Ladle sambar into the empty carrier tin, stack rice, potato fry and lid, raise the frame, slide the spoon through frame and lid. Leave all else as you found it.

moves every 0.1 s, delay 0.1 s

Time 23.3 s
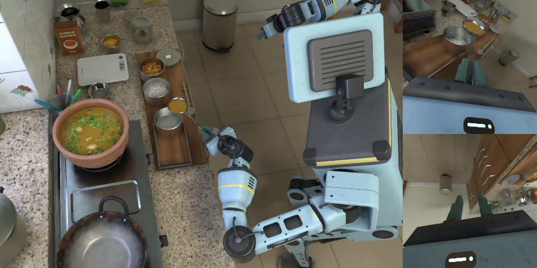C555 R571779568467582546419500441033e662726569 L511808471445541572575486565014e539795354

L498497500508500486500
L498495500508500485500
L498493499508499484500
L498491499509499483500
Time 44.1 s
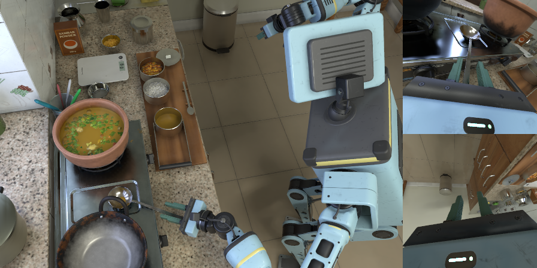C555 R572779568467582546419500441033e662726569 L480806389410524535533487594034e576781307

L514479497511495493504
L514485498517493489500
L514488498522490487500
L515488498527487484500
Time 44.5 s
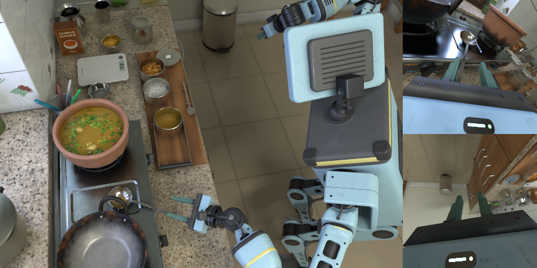C555 R571779568467582546419500441033e662726569 L486798387410529533525470592044e579779306

L518487497531484482500
L519486497533482481500
L520486497533481481500
L520487497533479481500
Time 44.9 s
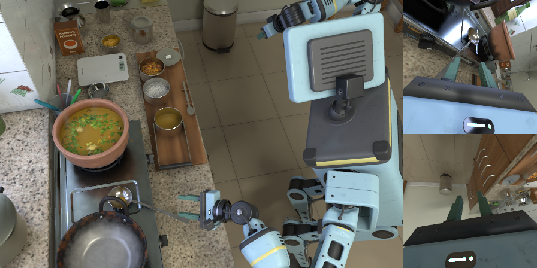C555 R572779568467582546419500441033e662726569 L494792386413541528487427567044e581776304

L520486497532478482500
L520486498531476483500
L520486498531475483500
L520486497531474483500e494493503
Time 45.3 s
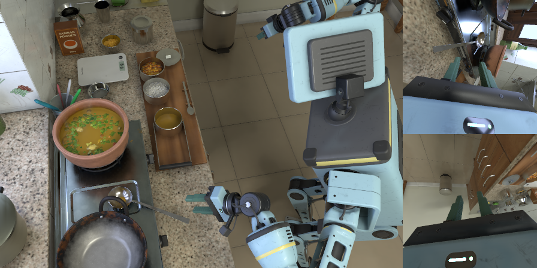C555 R572779568467582546419500441033e662726569 L503786384418554521449416518044e580774305

Re500497500 L521486497530472484500e493492503
L521486497529471485500
L521486497528470486500
L520485497527469486500
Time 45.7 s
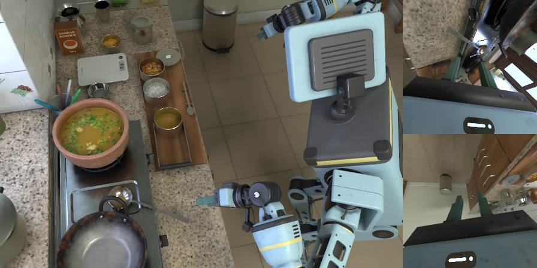C555 R572779568467582546419500441033e662725569 L511780383425564516435432466044e578772306

L520486497526468487500
Re500500499 L520486497525468488500e487491507
L519486497523468489500e488489509
L517487498520471490500
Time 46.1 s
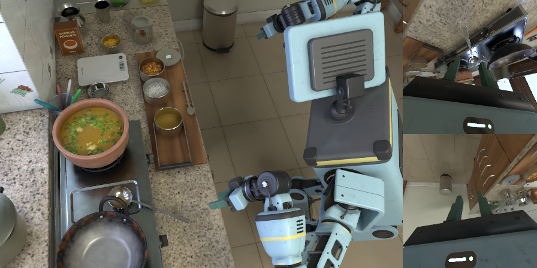C555 R571779568467582546419500441033e662725568 L520774381433574509452467418044e573769309

L515490498516474492500
L512492498512479494500
L509494499509484496500
L505496500506491497500
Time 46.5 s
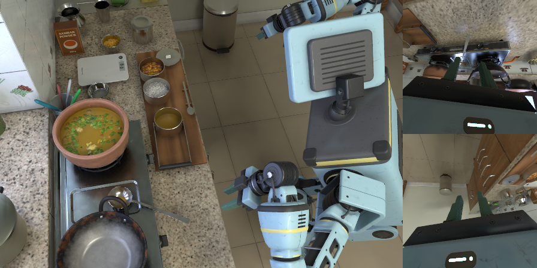C555 R571779568466582546419500441033e662726568 L527770380441580504485494401044e568766312

hold
hold
hold
B500499501
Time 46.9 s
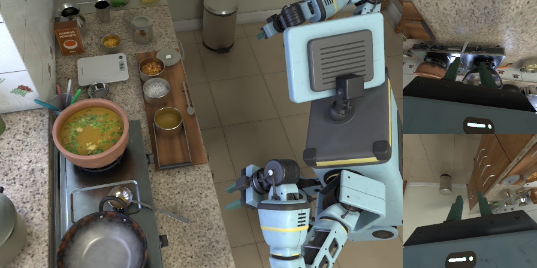C555 R571779568467582546419500441033e662726568 L528769379443582504493500400044e567765313

B501496507
L500500500 B503491516
B504485526
B506480534
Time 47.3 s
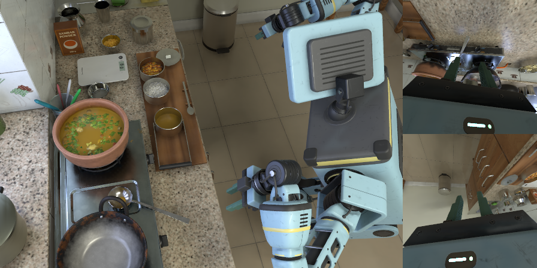C555 R567779568465582545421500439033e656726572 L530769378443582502496500400044e573765313

B508475542
B509472548
B510469554
B510466558
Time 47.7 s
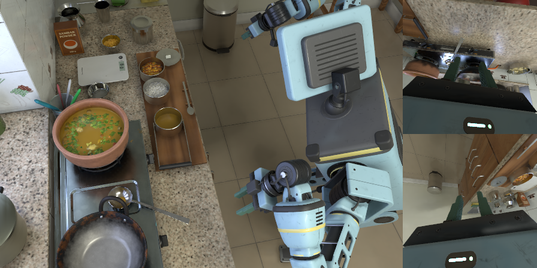C555 R553779568460582541428500431033e642726581 L536769375443582496507500400044e585765315

B511464561
B512464562
B512464562
B511466560
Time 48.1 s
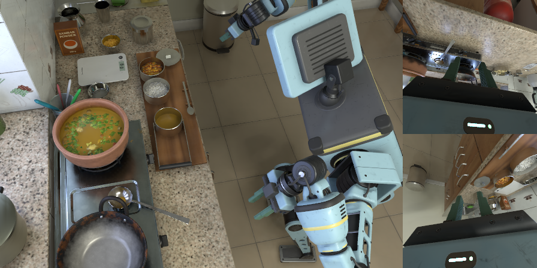C555 R526779563453582532444500417033e608726595 L549769371445582484527499404044e612765323

B510468556
B509470551
B508473545
B507478538
